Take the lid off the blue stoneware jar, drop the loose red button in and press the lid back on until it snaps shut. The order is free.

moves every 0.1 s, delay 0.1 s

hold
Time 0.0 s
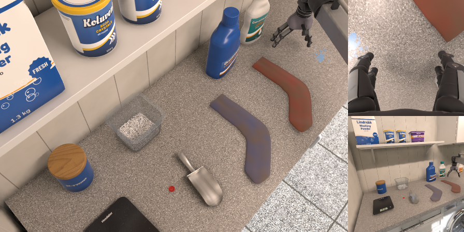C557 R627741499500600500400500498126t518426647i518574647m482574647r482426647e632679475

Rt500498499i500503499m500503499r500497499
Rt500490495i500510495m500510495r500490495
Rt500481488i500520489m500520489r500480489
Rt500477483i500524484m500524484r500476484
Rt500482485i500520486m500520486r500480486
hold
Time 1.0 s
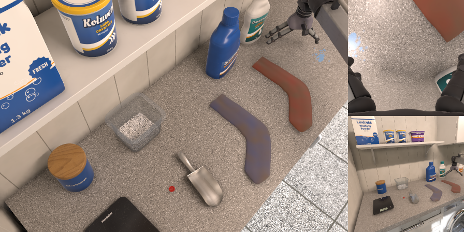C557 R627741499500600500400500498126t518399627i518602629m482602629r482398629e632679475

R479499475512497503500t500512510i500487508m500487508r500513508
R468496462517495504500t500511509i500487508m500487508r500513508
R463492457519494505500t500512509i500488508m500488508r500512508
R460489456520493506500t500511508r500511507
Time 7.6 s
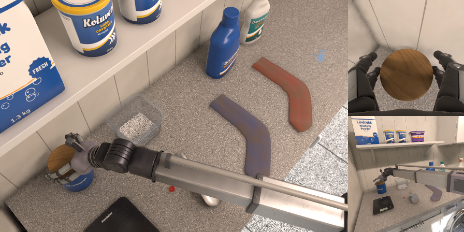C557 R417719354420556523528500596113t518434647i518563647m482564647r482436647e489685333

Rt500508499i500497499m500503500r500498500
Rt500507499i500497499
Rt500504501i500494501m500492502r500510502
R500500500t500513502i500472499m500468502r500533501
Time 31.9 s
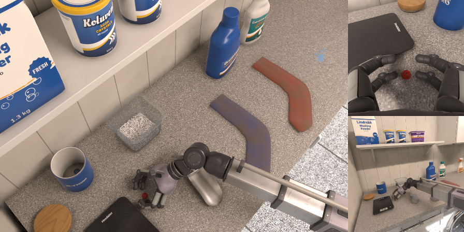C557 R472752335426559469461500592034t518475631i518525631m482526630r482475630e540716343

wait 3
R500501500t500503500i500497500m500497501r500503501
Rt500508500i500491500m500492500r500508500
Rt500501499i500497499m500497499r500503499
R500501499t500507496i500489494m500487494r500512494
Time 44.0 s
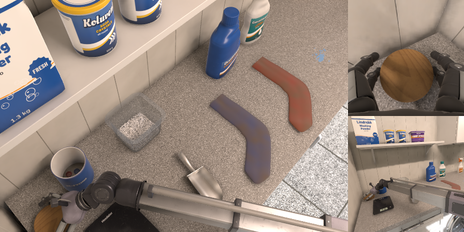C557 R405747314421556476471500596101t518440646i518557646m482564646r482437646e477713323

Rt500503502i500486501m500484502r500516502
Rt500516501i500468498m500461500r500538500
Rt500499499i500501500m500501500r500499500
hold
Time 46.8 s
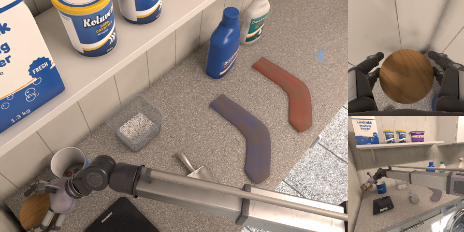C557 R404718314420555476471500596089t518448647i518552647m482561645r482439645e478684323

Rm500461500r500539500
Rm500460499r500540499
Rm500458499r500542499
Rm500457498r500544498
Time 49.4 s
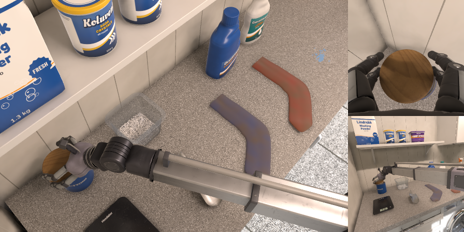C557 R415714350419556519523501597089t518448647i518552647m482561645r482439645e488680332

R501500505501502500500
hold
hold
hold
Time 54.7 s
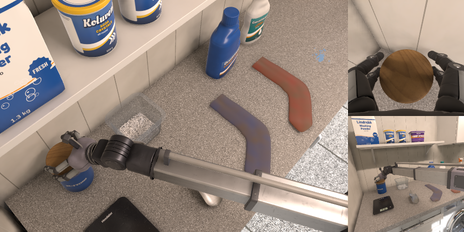C557 R416715354420556523528500596089t518448647i518552647m482561645r482439645e489680333

R500504500
R500505500
R500505500
R500504500
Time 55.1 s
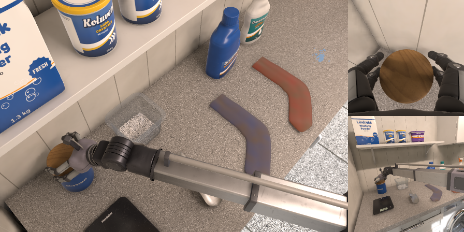C557 R416717354420556523528500596089t518448647i518552647m482561645r482439645e489682333

R501503500
R500503500
R500502500
hold
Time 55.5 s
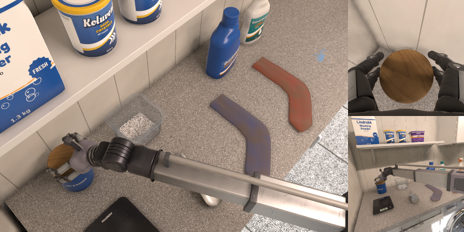C557 R416718354420556523528500596089t518448647i518552647m482561645r482439645e489684333

hold
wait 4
R500503500
R500507500e500507499
R500509500e500509499
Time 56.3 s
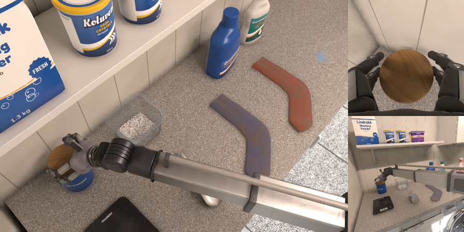C557 R416719354420556523528500596089t518448647i518552647m482561645r482439645e489684333

hold
hold
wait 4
R500503500
R500502500500501500500t500493500i500506500m500456499r500544499
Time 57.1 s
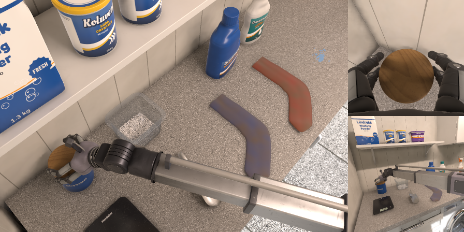C557 R416720354420555523528500596089t518448647i518552647m482561645r482439645e489686333

Rt500488500i500512500m500462502r500539502
Rt500486500i500517500m500468506r500532506
R499502500499500500500t500486500i500516500m500475509r500525509
Rm500479508r500522508
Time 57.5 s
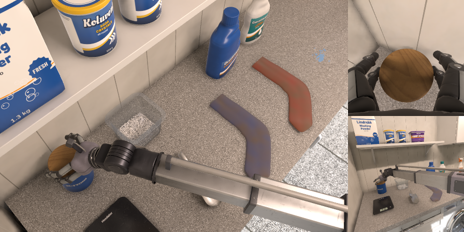C557 R417720354420555524528500596117t518434647i518567647m482562648r482438648e489686332

Rt500494500m500481507r500519507
Ri500501500m500483505r500517505
Rm500485504r500515504
R498500501t500498499i500501499m500487503r500513503
R501494500502500504500t500494496i500506496m500495500r500505500
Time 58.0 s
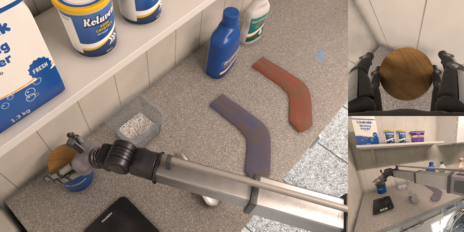C557 R417720354420555523528500596126t518426647i518574647m482565651r482436651e489686332

R507486498503500508500i500506497m500498499r500502499
R517482495503500510500m500501498r500498498
R529483491502500509500m500505497r500494497
R538487489502500507500m500509496r500489496
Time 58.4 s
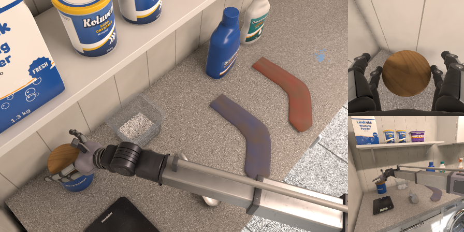C557 R420716353416548525528500596126t518420643i518579644m482564650r482437650e495686331

R542491488501500505500m500513495r500487495
R539495488m500511495r500489495
R531499490m500508497
R517500494m500504498
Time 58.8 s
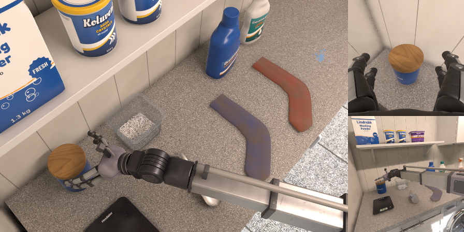C557 R436711349412541526528501596126t518420643i518580643m482576645r482424645e513686326

Rr500498499
hold
hold
R500500500
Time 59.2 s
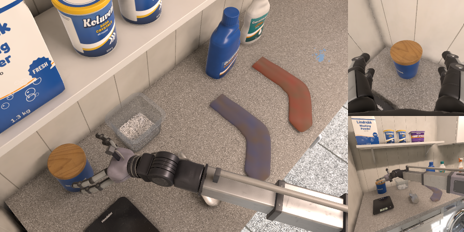C557 R440711347412541526528501596126t518420643i518580643m482579643r482420643e518686324

hold
hold
hold
hold
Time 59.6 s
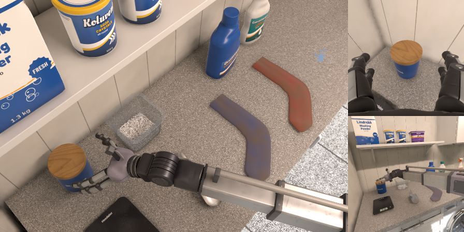C557 R440711347412541526528501596126t518420643i518580643m482580643r482420643e518686324

hold
hold
hold
hold
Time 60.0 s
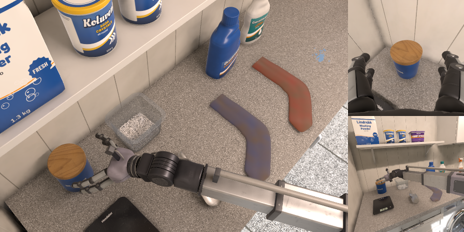C557 R440711347412541526528501596126t518420643i518580643m482580643r482420643e518686324

done
